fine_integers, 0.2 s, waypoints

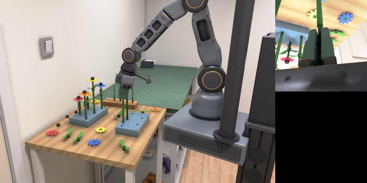R 411 148 190, 16 16 -97, -71 71 -1, 6. Base. Camera -198 960 544, 52 -80 -31, -84 -55 1
41129,14797,18989,-11198,27020,1223,577,0,0,0

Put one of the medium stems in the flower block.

41146,14784,18997,-11198,27021,1216,0,8,0,-5
